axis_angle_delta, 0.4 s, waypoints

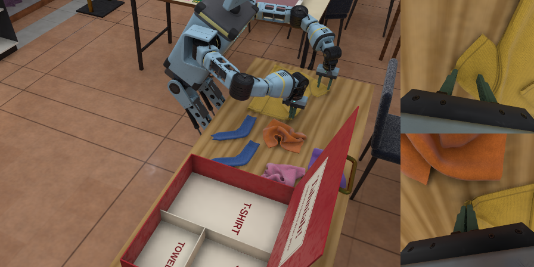R 551 -206 832, 0 1 -100, -100 0 0, 3. L 638 134 824, 0 0 -100, -100 0 0, 44. Base. Camera 783 -1744 2056, -32 67 -67, 90 44 0

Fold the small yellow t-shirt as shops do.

right position: 0.1 0.0 -0.1; rotation: -0.53 0.74 -0.43 0.8; gripper: 0.5
left position: 0.0 0.0 -1.3; rotation: 0.10 -0.85 -0.52 0.5
base: 0.0 0.0 0.0
